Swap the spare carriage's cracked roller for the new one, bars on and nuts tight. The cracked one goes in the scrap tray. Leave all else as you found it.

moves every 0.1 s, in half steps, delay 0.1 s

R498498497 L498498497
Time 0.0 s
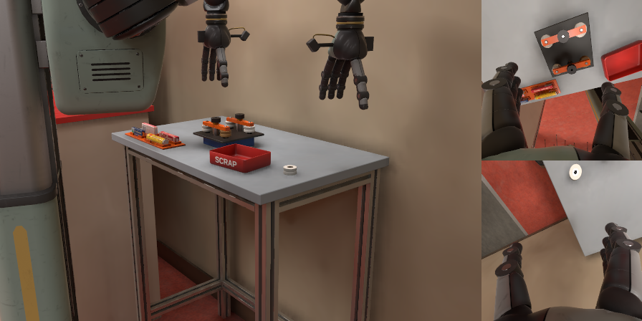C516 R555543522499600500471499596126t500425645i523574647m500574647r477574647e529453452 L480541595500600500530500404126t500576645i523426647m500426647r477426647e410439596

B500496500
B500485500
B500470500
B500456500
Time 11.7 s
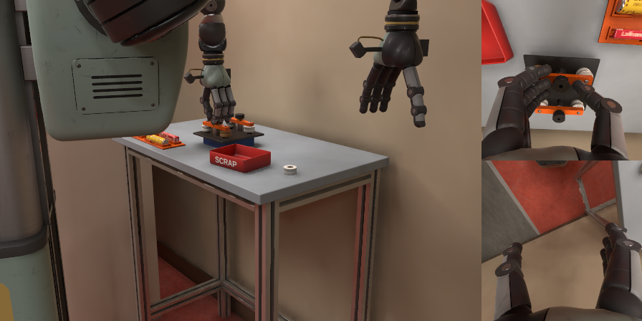C516 R569543477499600500471500596126t500425645i523574647m500574647r477574647e542453408 L478567587500600500448500585034t500527645i523475647m500475647r477475647e418456560

L498498497502608499500e523474491
L498498497502610499500
L498498497502608499500
L499496498502608499500
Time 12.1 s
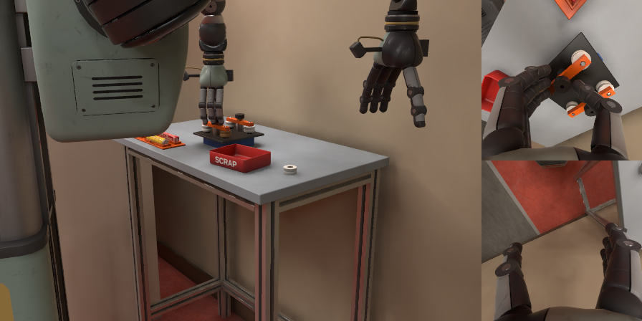C516 R569543477499600500471500596126t500425645i523574647m500574647r477574647e542453408 L478567587500600500527500596034t500527645i523474647m500475647r477475647e422450558

L497498499500608500500
L499498498500608500500
L499498498502608499500e534474489
L498498497502608499500
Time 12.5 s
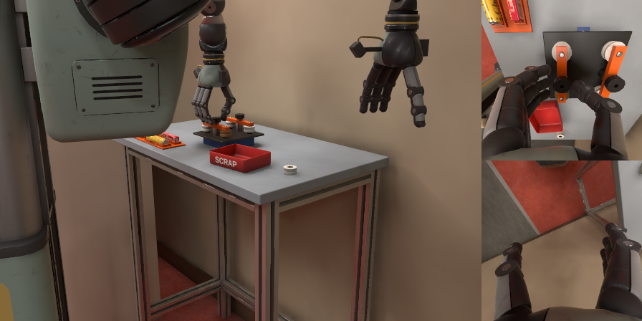C516 R569543477499600500471500596126t500425645i523574647m500574647r477574647e542453408 L478567587500600500588500548034t500527645i523474647m500475647r477475647e427445556

L498496497500610500500
L498496497500610500500
L498498497502608499500
L498498497501608497500
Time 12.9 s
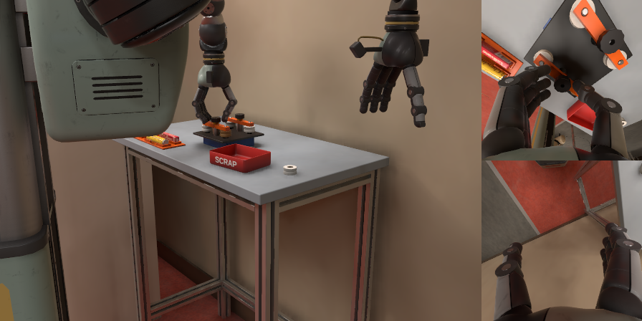C516 R569543477499600500471500596126t500425645i523574647m500574647r477574647e542453408 L478567587500600500595500468034t500527645i523474647m500475647r477475647e434439553

L499498498500606500500
L499496498500610500500
L499498498502604499500
L498498497502564499500
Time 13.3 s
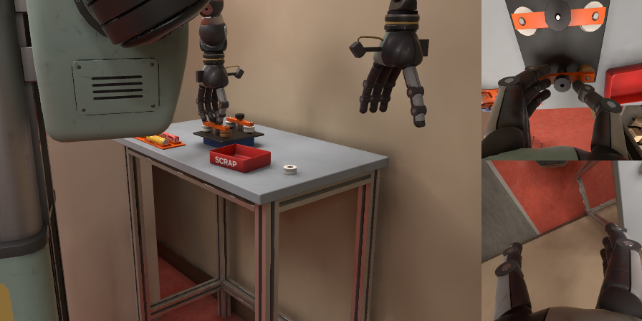C516 R569543477499600500471500596126t500425645i523574647m500574647r477574647e542453408 L478567587500600500551500414034t500527645i523474647m500475647r477475647e441435550

hold
hold
hold
Lt500497500i500504500m500504500r500504500
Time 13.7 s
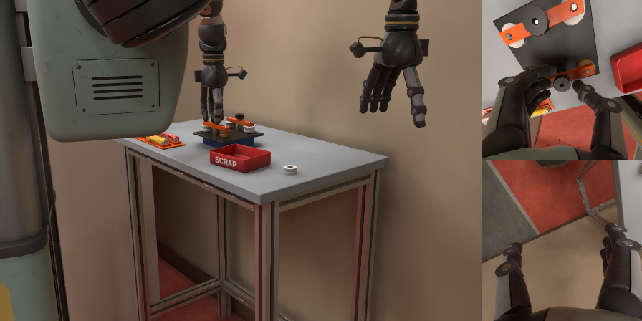C516 R569543477499600500471500596126t500425645i523574647m500574647r477574647e542453408 L477567587500600500525500403034t500527645i523474647m500475647r477475647e443434549

L501496497499498498500t500495500i500506500m500505500r500506500
L501496497499496498500i500506500m500505500r500506500
L498498497500488500500t500495500i500506500m500505500r500506500e507502503
L498498497500452500500t500495500m500505500
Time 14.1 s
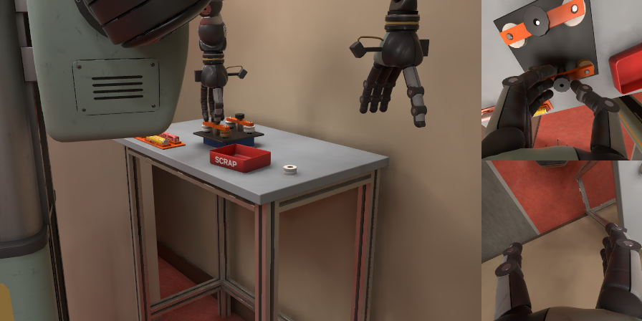C516 R569543477499600500471500596126t500425645i523574647m500574647r477574647e542453408 L478567587501600500528500404026t500523645i523480647m500479647r477480647e443434549

L499498498498412501500t500493498i500504499m500504499r500504499
L499498498498394501500t500479490i500511495m500512495r500511495
L499498498501390502500t500468482i500517492m500519492r500517492
L497498499501390502500t500472486i500512495m500517493r500512495
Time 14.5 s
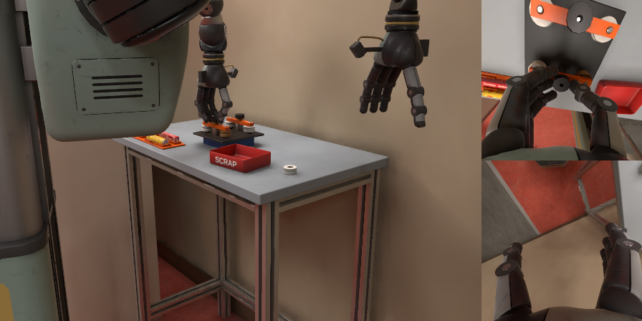C516 R569543477499600500471499596126t500425645i523574647m500574647r477574647e542453408 L478567587500600499579499439022t500519644i523489644m500480647r477489644e438437551

L494496502500390500500t500475488m500521493
L491496501500390500500t500479490i500500501r500500501
L490496500498388501500t500482492i500498502m500519494r500498502
L490496500499390503500t500485494i500496502m500516495r500496502
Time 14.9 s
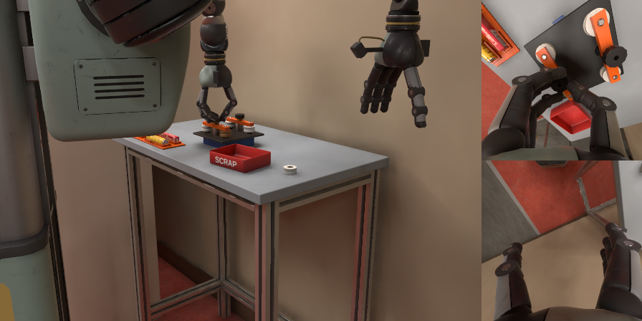C516 R569543477499600500472500596126t500425645i523574647m500574647r477574647e542453407 L479567587501600500598499517021t500516643i523497641m500478647r477497641e431442554

L491496497499388503500t500487495i500496502m500514496r500496502e482524512
L492496496501390502500t500490496i500495502m500512497r500495502
L492498496500392500500t500492497i500495502m500511497r500495502
L492498496498390501500t500493497m500510497
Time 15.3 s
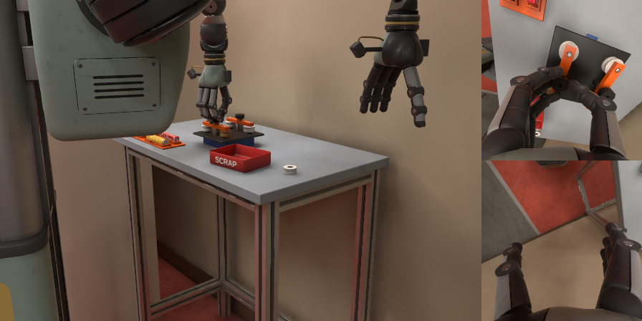C516 R569543477499600500471500596126t500425645i523574647m500574647r477574647e542453407 L478567587500600500554499584022t500518644i523492644m500478647r477492644e425447557

L492498496498390501500t500493498i500497501m500511497r500497501
L494498495498388501500t500492497
L494498495498388501500t500489496i500501500m500512497r500501500
L494498495498390501500t500488495m500512496
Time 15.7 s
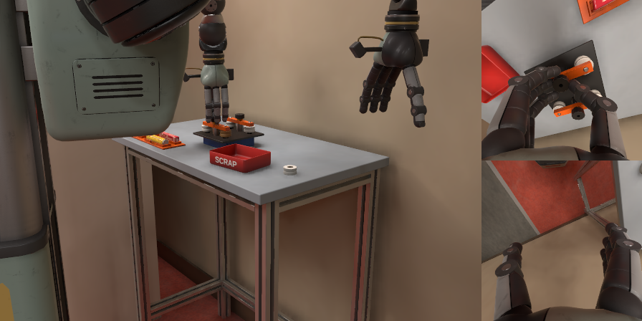C516 R569543477499600500471500596126t500425645i523574647m500574647r477574647e542453408 L478567587501600500474500597022t500519644i523489645m500479647r477489645e419454559

L497498495499390503500t500487495i500503499m500513496r500503499e492526510
L497498495499390503500
L498498494498390501500t500489496i500501500r500501500
L498498494500390500500i500499500r500499500
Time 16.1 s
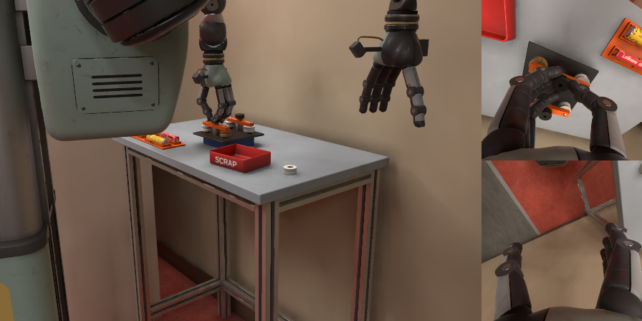C516 R569543477499600500471500596126t500425645i523574647m500574647r477574647e542453407 L478567587500600500411500546022t500519644i523492644m500479647r477492644e417459561

L498498494500390500500t500490497m500512496
L499498496500390500500t500491497
L499498496498390501500
L501498497500388500500
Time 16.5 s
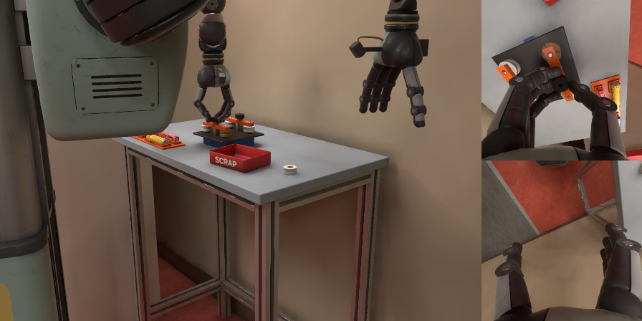C516 R569543477499600500471499596126t500425645i523574647m500574647r477574647e542453408 L477567587500600500403500476022t500519644i523491644m500479647r477491644e414464562

L501498497500386500500
L501498497500390500500
L499498498500398500500t500489496
L500498500500434500500
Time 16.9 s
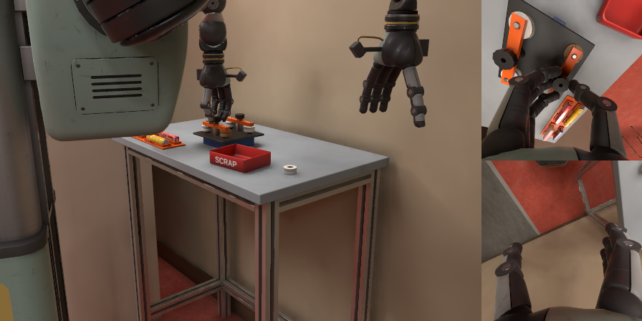C516 R569543477499600500471499596126t500425645i523574647m500574647r477574647e542453408 L477567587500600500460500408022t500519644i523490644m500479647r477491644e413468563

L500498500
hold
L500498500502500499500
hold
